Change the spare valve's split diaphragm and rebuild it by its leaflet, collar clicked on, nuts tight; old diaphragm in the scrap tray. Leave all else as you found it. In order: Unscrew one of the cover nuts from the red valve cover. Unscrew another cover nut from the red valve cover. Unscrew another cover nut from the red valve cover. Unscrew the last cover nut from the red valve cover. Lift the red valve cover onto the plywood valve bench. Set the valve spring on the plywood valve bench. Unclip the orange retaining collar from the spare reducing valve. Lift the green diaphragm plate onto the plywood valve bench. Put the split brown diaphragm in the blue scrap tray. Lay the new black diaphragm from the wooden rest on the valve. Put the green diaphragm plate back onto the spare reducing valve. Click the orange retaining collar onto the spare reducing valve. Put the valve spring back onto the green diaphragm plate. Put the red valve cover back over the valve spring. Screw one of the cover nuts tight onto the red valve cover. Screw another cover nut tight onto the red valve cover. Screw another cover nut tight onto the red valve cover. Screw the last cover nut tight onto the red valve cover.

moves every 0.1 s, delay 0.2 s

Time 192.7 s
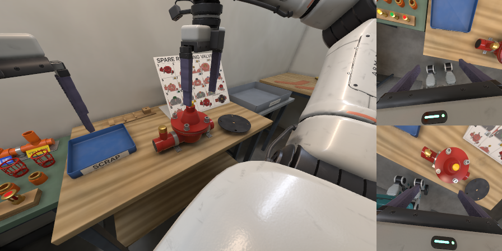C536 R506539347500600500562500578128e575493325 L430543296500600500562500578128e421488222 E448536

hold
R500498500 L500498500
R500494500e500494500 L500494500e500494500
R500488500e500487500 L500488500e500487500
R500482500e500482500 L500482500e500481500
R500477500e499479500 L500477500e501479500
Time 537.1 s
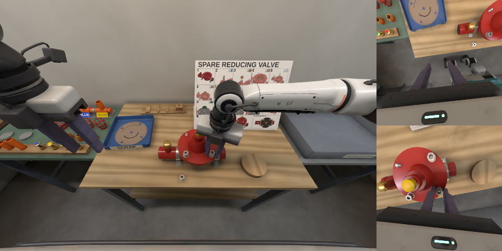C548 R519611314500600500597500475027e592533297 L429573298500600500600500499055e366527262 E500548

R500500500500443500500
R500500500500462500500
R500500500500485500500
hold
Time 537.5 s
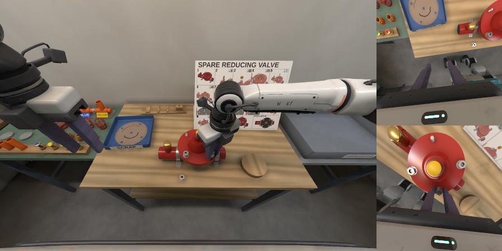C548 R519611314500600500584500555027e592533297 L429573298500600500600500499055e366527262 E500548

hold
R500500500500500500473
hold
hold
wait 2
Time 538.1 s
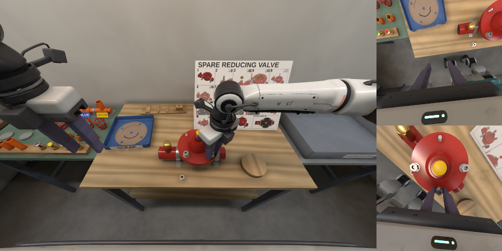C548 R519611314500600500580500560027e592533297 L429573298500600500600500499055e366527262 E500548

hold
R500500500500509500500
R500500500500531500500
R500500500500550500500e500498500
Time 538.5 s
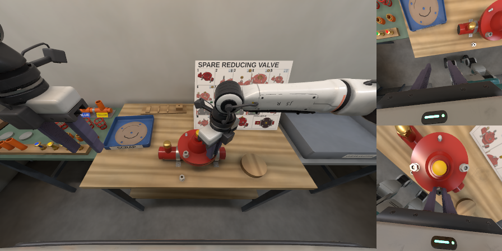C548 R519611315500600500580500560018e592533297 L429573298500600500600500499055e366527262 E500548

R500500500500557500500
R500500500500558500500
R500500500500558500500
R500500500500559500500e500498500
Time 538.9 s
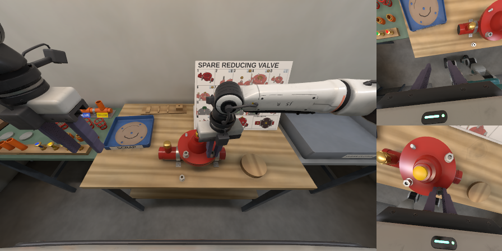C548 R519611314500600500600500501018e592533297 L429574298500600500600500499055e366527262 E500548

R500500500500559500500
R501500500500558500500
R501500500500558500500
R501500500500558500500
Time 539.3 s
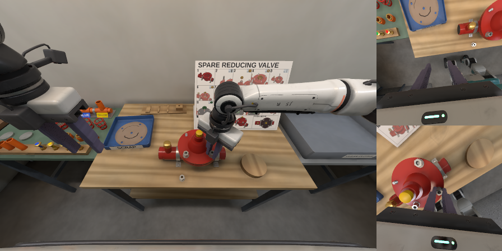C548 R519611315500600500565500424018e592533297 L429574298500600500600500499055e366527262 E500548

R501500500500558500500e500498500
R501500500499559500500
R501500500500559500500
R501500500500558500500
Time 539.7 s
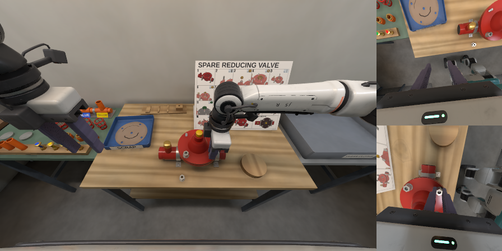C548 R519611315500600500484500401018e592534297 L429574298500600500600500499055e366527262 E500548

R501500500500558500500e500498500 Le501500500
R501500499500558500500
R501500499500558500500
R500500499500558500500
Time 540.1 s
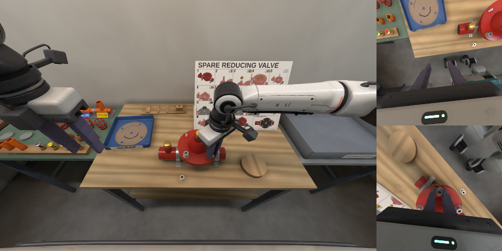C548 R519611315500600500414500449018e592533297 L429573298500600500600500499055e366526262 E500548

R500500499500559500500
R500500499500559500500e500499500
R500500499500558500500
R500500499500558500500
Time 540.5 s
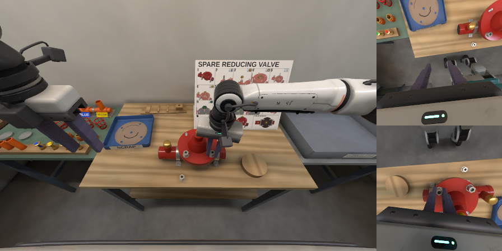C548 R519610315500600500406500533018e592533297 L429573298500600500600500499055e366526262 E500548

R500500499500558500500
R500500500500549500500
R500500500500527500500
hold
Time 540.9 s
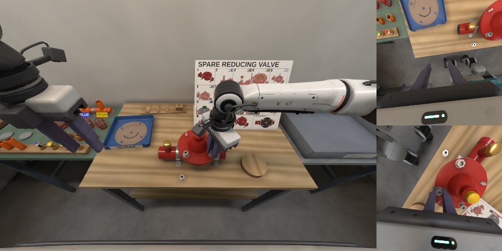C548 R519611315500600500465500593018e592534297 L429573298500600500600500499055e366526262 E500548

R500500500500501500500
hold
hold
R500500500500500500510
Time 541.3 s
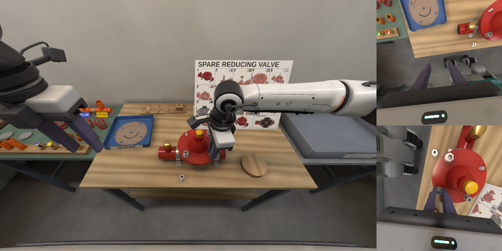C548 R519611315500600500488500599018e592534297 L429573298500600500600500499055e366526262 E500548

R500500500500500500509
hold
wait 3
R500500500500491500500
R500500500500469500500e500496500
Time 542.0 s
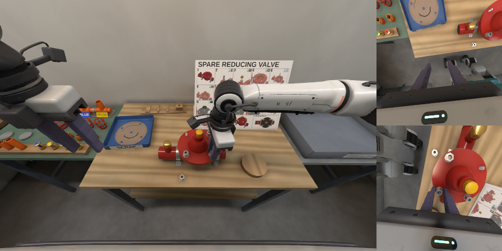C548 R519611315500600500488500599027e592534297 L429573298500600500600500499055e366526262 E500548

R500500500500450500500
R500500500500443500500
R500500500500442500500
R500500500500441500500
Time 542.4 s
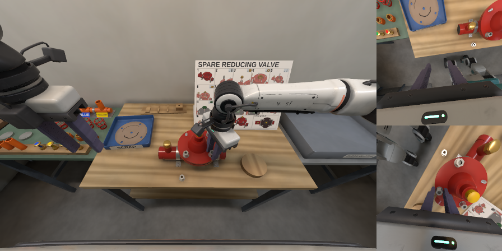C548 R519611315500600500449500586027e592533297 L429573298500600500600500499055e366526262 E500548

R500500500500441500500e500497500
R500500500500442500500
R500499500500442500500
R500500500500442500500
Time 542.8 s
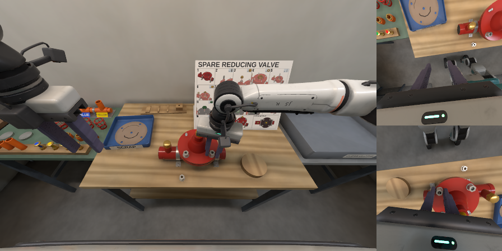C548 R519611315500600500401500516027e592533297 L429573298500600500600500499055e366526262 E500548

R500500500500442500500
R500500500500442500500
R500500500500441500500e499496500
R500500500500441500500
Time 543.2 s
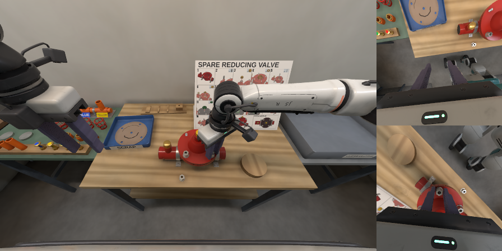C548 R519611315500600500418500443027e592533297 L429573298500600500600500499055e366526262 E500548

R500500500500442500500
R500500500499442500500
R500500500499442500500
R499500500500442500500
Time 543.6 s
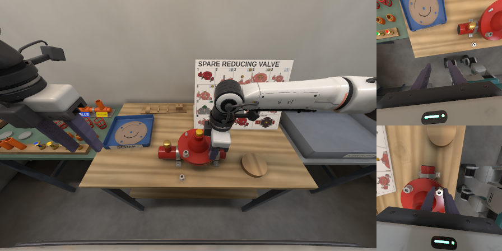C548 R519610315500600501491501400027e592532297 L429572298500600500600500499055e366526262 E500548

R500500500500442500500e500496500
R500500500500442500500
R500500500500442500500
R500500500500441500500
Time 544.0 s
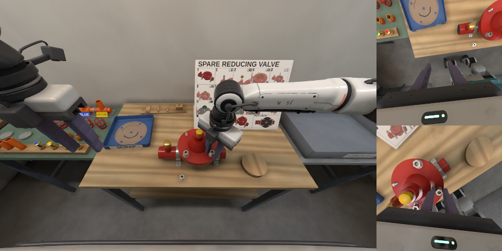C548 R519610315500600500578500437027e592532297 L429573298500600500600500499055e366526262 E500548

R500500500500441500500
R500500500500442500500
R500500500500451500500
R500500500500473500500
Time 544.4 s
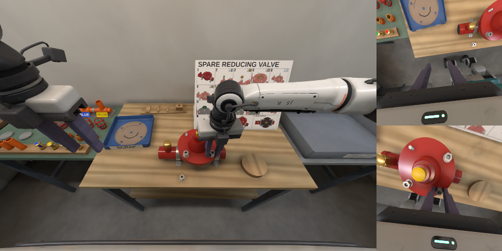C548 R519611315500600500598500519027e592533297 L429573298500600500600500499055e366526262 E500548

hold
hold
R500500500500500500473
hold
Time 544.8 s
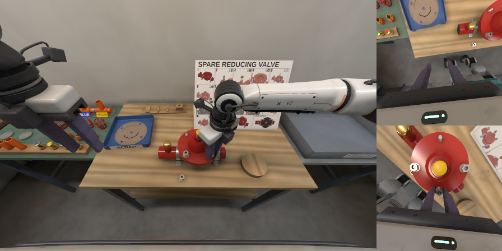C548 R519611315500600500580500561027e592533297 L429573298500600500600500499055e366526262 E500548

hold
hold
hold
hold
R500500500500502500500
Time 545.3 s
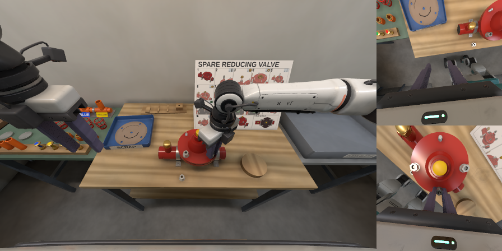C548 R519611315500600500580500561018e592533297 L429573298500600500600500499055e366526262 E500548

R500500500500520500500e500497500
R500500500500543500500
R500500500500555500500
R500500500500558500500
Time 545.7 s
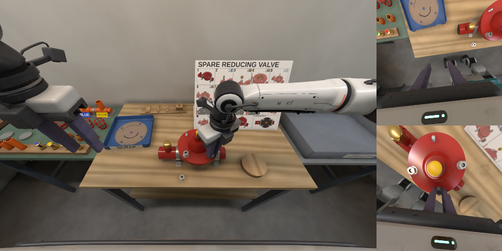C548 R519611315500600500586500551018e592533297 L429573298500600500600500499055e366526262 E500548

R500500500500558500500e500499500
R500500500500558500500
R500500500500558500500
R500500500500558500500
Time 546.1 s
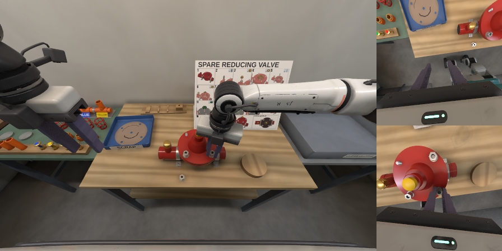C548 R519611315500600500591500459018e592533297 L429573298500600500600500499055e366526262 E500548

R500500500500559500500e500498500
R501500500500559500500
R501500500500558500500
R501500500500558500500
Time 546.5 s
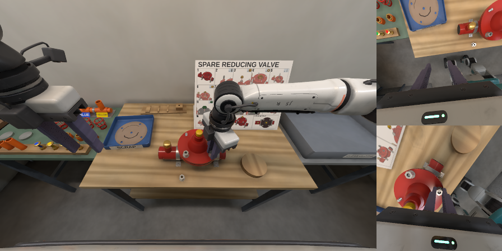C548 R519611315500600500527500404018e592533297 L429573298500600500600500499055e366526262 E500548

R500500500500559500500
R500500500500559500500e500497500
R500500500500558500500
R500500500500558500500
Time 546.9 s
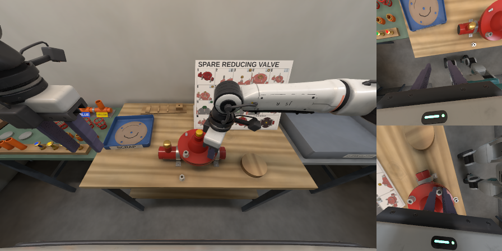C548 R519611315500600500443500418018e592533297 L429573298500600500600500499055e366526262 E500548

R500500500500558500500
R500500500500558500500
R500500500500558500500
R500500500500559500500
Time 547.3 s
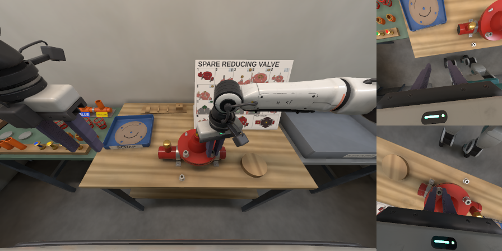C548 R519610315500600500401500490018e591533297 L429572298500600500600500499055e366526262 E500548

R500500500500559500500e500498500
R500500500500558500500
R500500500500558500500
R500500500500557500500
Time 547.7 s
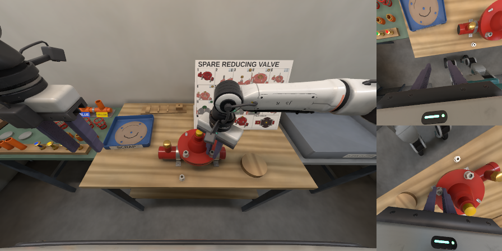C548 R519611315500600500429500570018e592533297 L429573298500600500600500499055e366526262 E500548

R500500500500539500500
R500500500500516500500
hold
hold
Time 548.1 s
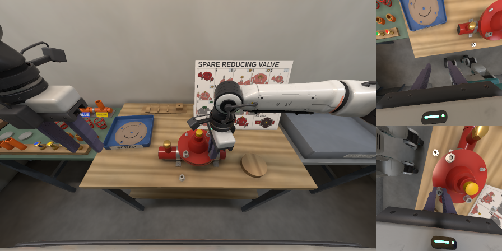C548 R519611315500600500485500599018e592534297 L429573298500600500600500499055e366526262 E500548

R500500500500500500510
R500500500500500500509
hold
hold
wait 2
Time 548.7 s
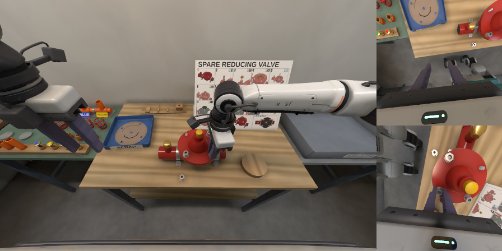C548 R519611315500600500488500599027e592534297 L429573298500600500600500499055e366526262 E500548

R500500500500498500500
R500500500500480500500
R500500500500457500500
R500500500500445500500e500496500
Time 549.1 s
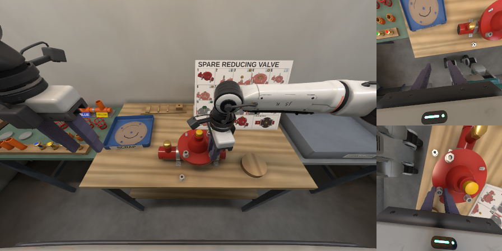C548 R519611315500600500484500599027e592534297 L429573298500600500600500499055e366526262 E500548

R500500500500442500500
R500500500500442500500
R500500500500442500500
R500500500500442500500
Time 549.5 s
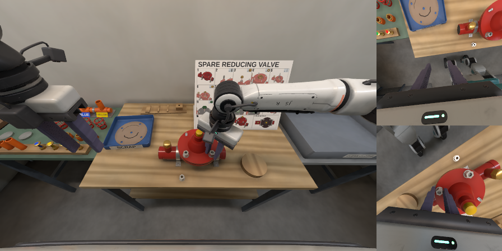C548 R519611315500600500417500556027e592533297 L429573298500600500600500499055e366526262 E500548

R500500500500442500500
R500500500500442501500e502497499
R500500500500441501500
R500500500500441500500
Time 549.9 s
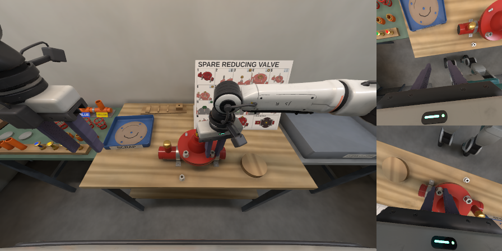C548 R519611315500600500404500473027e591534297 L429573298500600500600500499055e366526262 E500548

R500500500500442500500
R500500500500442500500
R500500500500442500500
R500500500500442500500e500497500
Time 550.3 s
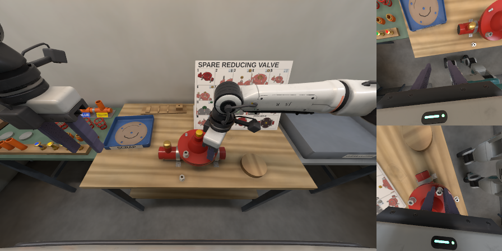C548 R519611315500600500459500409027e592534297 L429573298500600500600500499055e366526262 E500548

R500500500500442500500
R500500500500442500500
R500500500500442500500
R500500500500442500500
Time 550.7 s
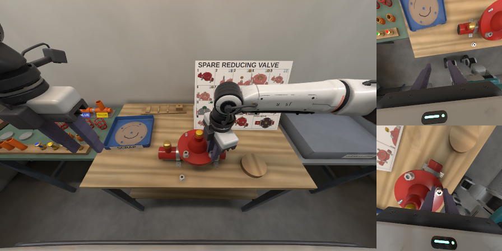C548 R519611315500600500543500410027e592533297 L429573298500600500600500499055e366526262 E500548

R500500500500441500500
R500500500500441500500e500497500
R500500500500442500500 Le500504501
R500500500500442500500
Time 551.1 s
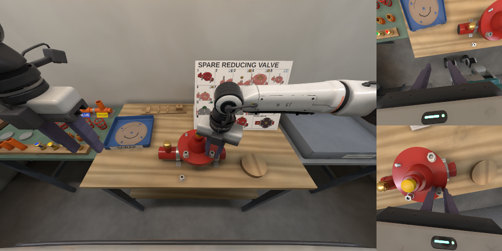C548 R519612315500600500597500476027e592534297 L429573298500600500600500499055e366526262 E500548

R500500500500443500500
R500499500500461500500
hold
hold
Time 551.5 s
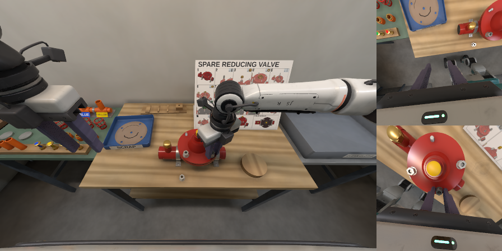C548 R519611315500600500587500549027e592533297 L429573298500600500600500499055e366526262 E500548

R500500500500500500500
hold
R500500500500500500473
hold
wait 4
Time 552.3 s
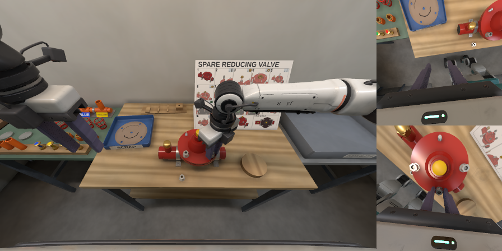C548 R519611315500600500580500560027e592533297 L429573298500600500600500499055e366526262 E500548

R500500500500502500500
R500500500500519500500e500496500
R500500500500542499500
R500500500500555499500
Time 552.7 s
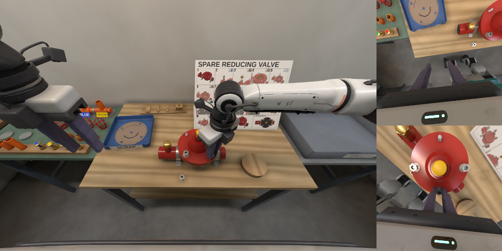C548 R519611315500600500580501560018e592533297 L429573298500600500600500499055e366526262 E500548

R500500500500558500500
R500500500500558500500
R500500500500558500500e500500500
R500500500500558500500
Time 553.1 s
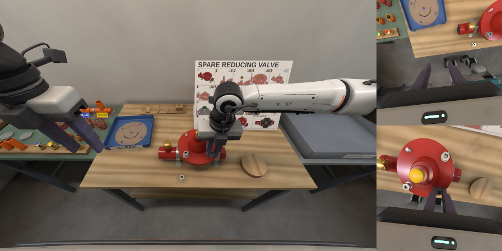C548 R519611314500600500600500490018e592533297 L429573298500600500600500499055e366526262 E500548

R501500500500559500500
R501500500500559500500e499497500
R501500500500558500500
R501500500500558500500
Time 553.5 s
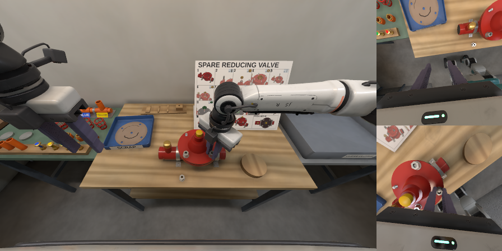C548 R519611315500600500557500418018e592534297 L429573298500600500600500499055e366527262 E500548

R501500500500558500500
R501500500500558500500
R501500500500559500500
R501500500500559500500
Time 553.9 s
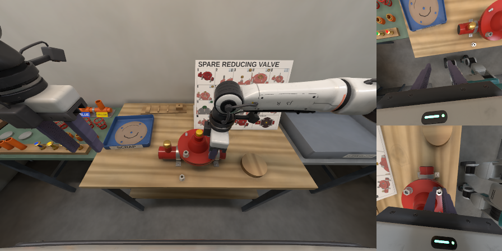C548 R519611315500600500474500404018e592533297 L429573298500600500600500499055e366526262 E500548

R501500500500558500500e500499500
R501500499500558500500
R500500499500558500500
R500500499500558500500
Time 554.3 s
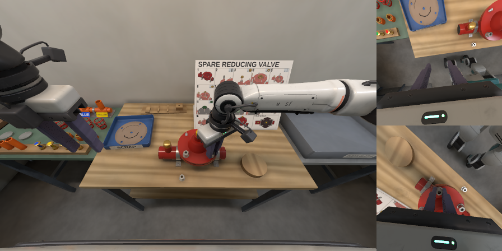C548 R519611315500600500414500449018e592533297 L429573298500600500600500499055e366526262 E500548

R500500499500558500500e500499500
R500500499500559500500
R500500499500559500500
R500500499500558500500
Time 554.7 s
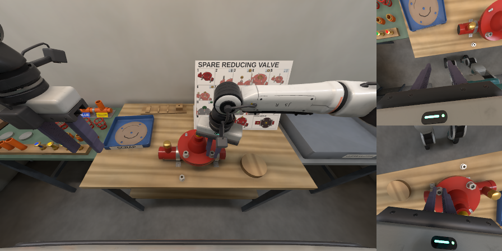C548 R519611315500600500410500543018e592534297 L429573298500600500600500499055e366526262 E500548

R500500500500556500500e500500500
R500500500500539500500
R500500500500516500500
hold
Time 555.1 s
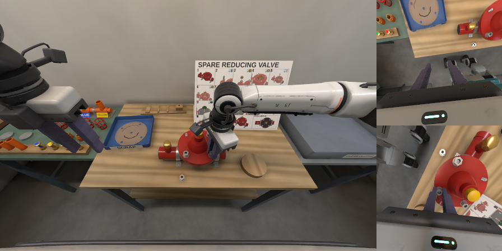C548 R519612315500600500464500593018e592535297 L429573298500600500600500499055e366526262 E500548

hold
R500500500500500500510
R500500500500500500509
hold
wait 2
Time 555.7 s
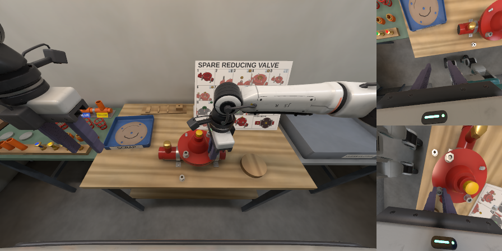C548 R519612315500600500488500599018e592535297 L429574298500600500600500499055e366527262 E500548

hold
R500500500500491500500
R500500500500468500500
R500500500500450500500
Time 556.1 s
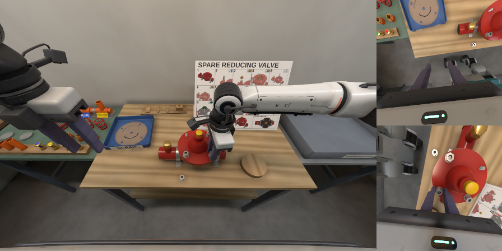C548 R519612315500600500488500599027e592535297 L429574298500600500600500499055e366527262 E500548

R500500500500443500500
R500500500500442500500e499497500
R500500500500442500500
R500500500500442500500
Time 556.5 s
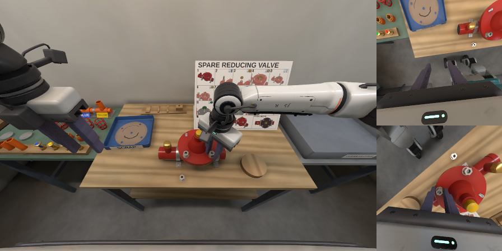C548 R519612315500600500431500573027e592535297 L429574298500600500600500499055e366527262 E500548

R500500500500441500500
R500500500500441500500e500498500
R500500500500442500500
R500500500500442500500
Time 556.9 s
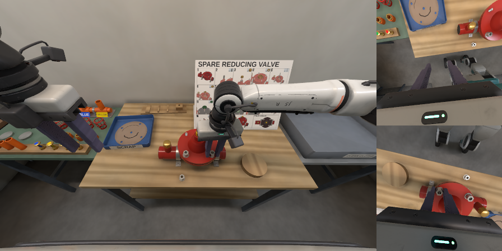C548 R519611315501600500401501483027e592534297 L429573298500600500600500499055e366526262 E500548

R500500500500442500500
R500500500500442500500
R500500500499442500500e500497500
R500500500499442500500
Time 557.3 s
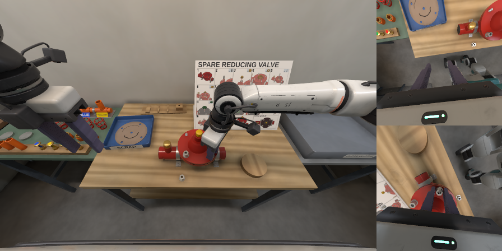C548 R519611315500600500440501420027e592534297 L429573298500600500600500499055e366526262 E500548

R500500500500442500500
R500500500500441500500
R500500500500441500500
R500500500500442500500
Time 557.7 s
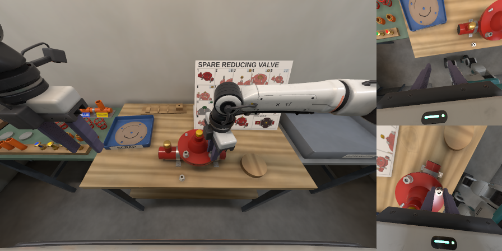C548 R519611315500600500523500403027e592533297 L429573298500600500600500499055e366526262 E500548

R500500500500442500500e500498500
R500500500500442500500
R500500500500442500500
R500501500500442500500
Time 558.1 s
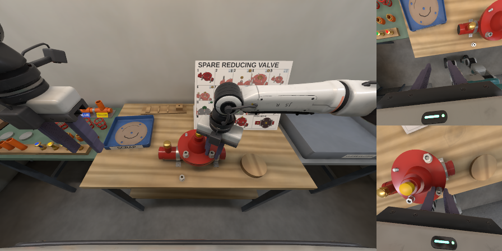C548 R519612315500600500594500465027e592534297 L429574298500600500600500499055e366527262 E500548

R500500500500442500500
R500500500500451500500e499496500
R500500500500473500500
hold
